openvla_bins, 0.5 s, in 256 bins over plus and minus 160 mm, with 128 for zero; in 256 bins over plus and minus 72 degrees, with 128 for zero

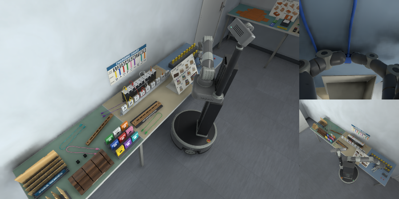R 604 -438 2246, -16 89 43, 83 36 -44, 8, tips 0 -18 158, 30 116 165, 0 13 160, -30 106 171. Base. Camera 1442, 0 -65 -76

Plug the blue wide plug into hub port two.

140 76 83 147 132 123 0 128 123 132 128 127 129 128 136 134 128 121 132 128 128 128
